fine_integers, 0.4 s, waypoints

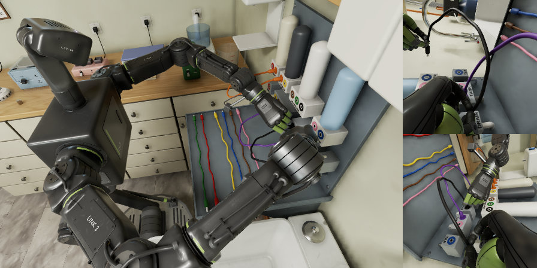R 617 -246 227, 62 0 -79, 0 100 0, 0, tips 17 38 106, 19 53 108, 7 45 63, -10 43 56, -22 41 51. L 659 -50 132, 70 -7 -71, 0 100 -10, 0, tips 17 -38 107, 19 -52 109, 7 -45 63, -10 -43 56, -22 -42 50. Base. Camera 363 -544 676, 2 70 -72, 99 -12 -9
61704,-24638,22684,51,24738,-11,0,1703,3769,10631,1893,5309,10818,671,4486,6256,-1004,4321,5571,-2175,4147,5082,65935,-4986,13156,-438,23674,-1196,0,1749,-3825,10745,1921,-5244,10902,676,-4544,6278,-994,-4285,5576,-2195,-4186,5040,0,0,0

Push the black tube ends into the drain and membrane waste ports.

61609,-24648,22744,48,24732,-10,0,2016,5650,9345,2324,3464,9418,671,4489,6248,-1017,4350,5548,-2105,4063,5157,65187,-5055,13278,-407,23687,-1205,746,1718,-3040,10595,1719,-6371,10753,578,-4420,7303,-986,-4037,6552,-2089,-3873,5892,-8,1,0
